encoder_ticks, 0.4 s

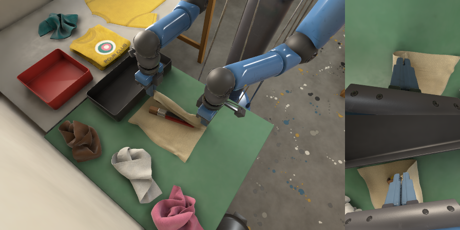R joints -8 3 102 -1 -102 -83, 461 -166 874, 5 0 -100, -100 0 -5, 6. L joints -24 3 99 -1 -99 -66, 433 67 856, 4 0 -100, 100 0 4, 2. Torso joints 748. Base. Camera 763 158 1503, -38 -28 -88, -60 80 1
1960,2083,3206,2042,885,1108,6,1780,2080,3173,2035,918,1293,2,748,0,0,2048

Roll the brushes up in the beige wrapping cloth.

1945,1989,3333,2029,922,1121,3,1749,2017,3258,2005,956,1319,4,748,0,0,2048
